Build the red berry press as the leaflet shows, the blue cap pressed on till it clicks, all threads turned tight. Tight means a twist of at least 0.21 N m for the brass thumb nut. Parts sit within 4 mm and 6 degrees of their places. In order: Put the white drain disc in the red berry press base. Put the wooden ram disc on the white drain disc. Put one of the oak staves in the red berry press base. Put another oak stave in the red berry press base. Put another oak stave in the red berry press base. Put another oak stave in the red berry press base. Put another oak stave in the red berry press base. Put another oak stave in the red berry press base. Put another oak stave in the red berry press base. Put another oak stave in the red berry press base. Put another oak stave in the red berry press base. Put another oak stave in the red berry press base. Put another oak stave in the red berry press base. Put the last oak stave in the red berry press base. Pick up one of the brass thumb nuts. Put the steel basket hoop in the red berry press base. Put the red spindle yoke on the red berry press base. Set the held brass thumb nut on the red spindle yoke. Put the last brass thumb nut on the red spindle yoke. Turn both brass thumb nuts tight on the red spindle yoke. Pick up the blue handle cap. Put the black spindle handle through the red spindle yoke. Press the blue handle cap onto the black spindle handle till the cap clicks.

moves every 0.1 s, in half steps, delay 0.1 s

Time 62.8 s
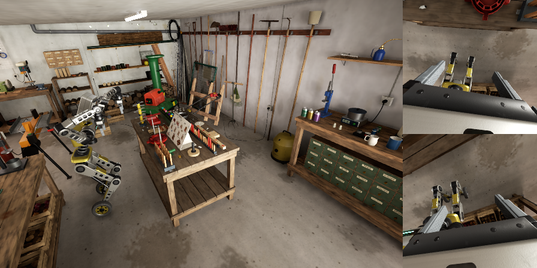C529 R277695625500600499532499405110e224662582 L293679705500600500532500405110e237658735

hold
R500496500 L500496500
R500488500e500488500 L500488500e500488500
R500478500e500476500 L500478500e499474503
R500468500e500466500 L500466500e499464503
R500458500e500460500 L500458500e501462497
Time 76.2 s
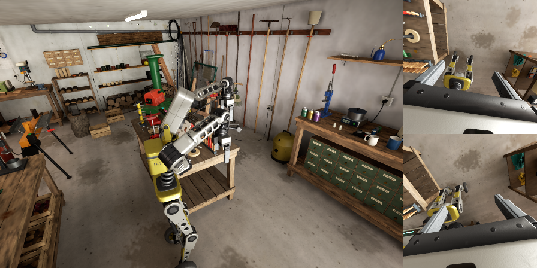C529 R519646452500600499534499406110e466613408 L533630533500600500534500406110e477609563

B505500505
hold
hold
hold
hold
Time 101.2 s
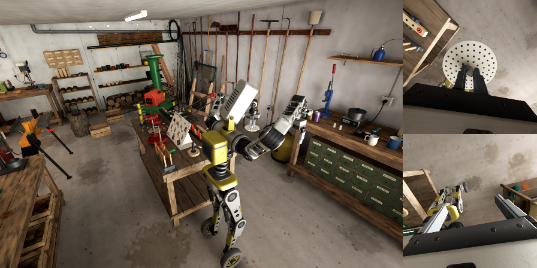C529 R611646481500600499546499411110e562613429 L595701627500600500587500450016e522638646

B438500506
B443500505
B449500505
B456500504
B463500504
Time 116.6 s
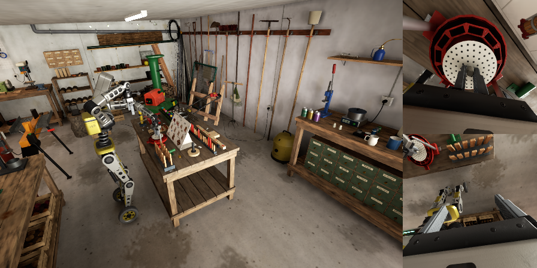C529 R352646614500600499551499414110e309613560 L366760718500600500585500448016e306674743

L497518516497500499500
L499530515
L500536506
L499536498
L499534498
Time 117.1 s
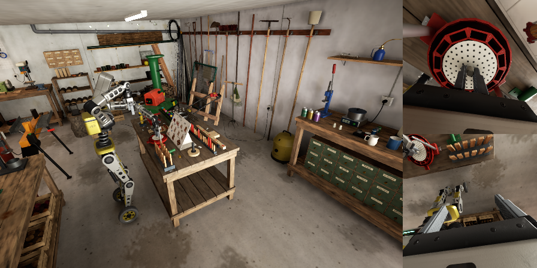C529 R352646614500600499551499414110e309613560 L366767720500600499586499448016e306679743

L500522500
hold
hold
L500502500500500500522
hold
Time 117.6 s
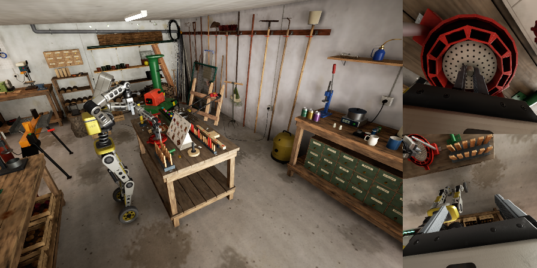C529 R352646614500600499551499414110e309613560 L366770720500600499585499448018e306681742

hold
hold
L500494500
L500472500e501474508
L495448498e500454517
L476434485
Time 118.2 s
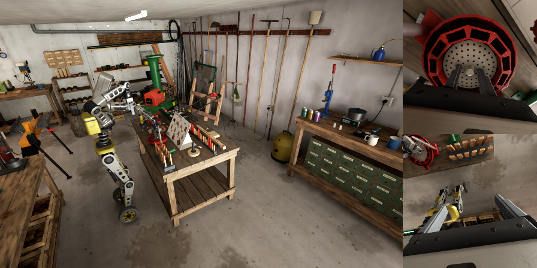C529 R352646614500600499551499414110e309613560 L366767720500600499585499448038e306676744

L453432474
L439436466501500502500
L437444465
L446454468
L460466476
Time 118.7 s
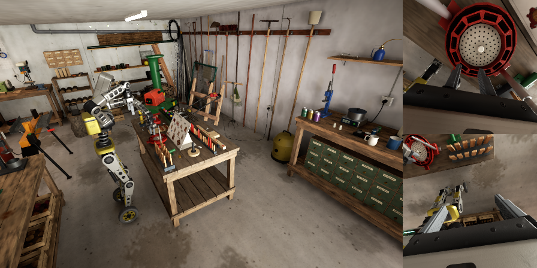C529 R352646614500600499551499414110e309613560 L352750713500600500585500448038e301660752

L478482486
L492494494
hold
hold
hold
hold
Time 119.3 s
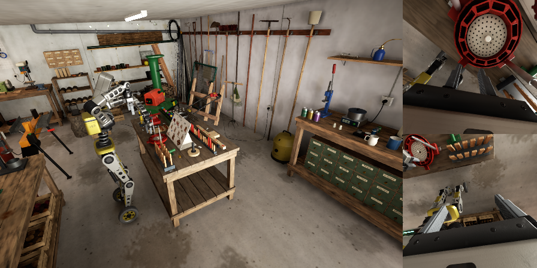C529 R352646614500600499551499414110e309613560 L348747710500600499585500448038e300658752

hold
L501502497
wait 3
B500500505
B500500518
B500500536
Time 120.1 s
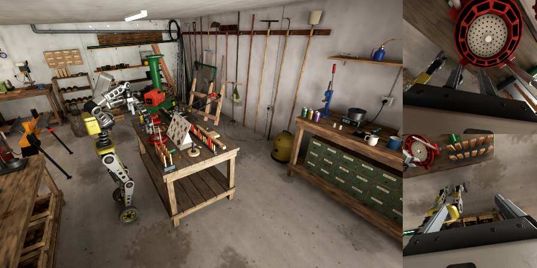C529 R353646616500600499553499415110e311613561 L347747711500600500587500450038e299659753

L499500503 B500500551
R501500504 B500500559
L499500503 B500500557
B500500548
R499500498 B500500532
